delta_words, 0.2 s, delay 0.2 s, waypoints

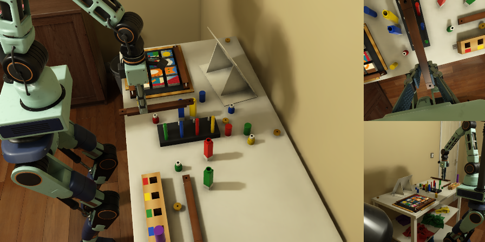R -158 748 777, 0 100 0, 17 0 -99, 23. Base. Camera 1730, -3 73 68, 100 4 0

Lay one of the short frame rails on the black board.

R left 10 down 20 away 120 ccw 1 close 12 B500500500
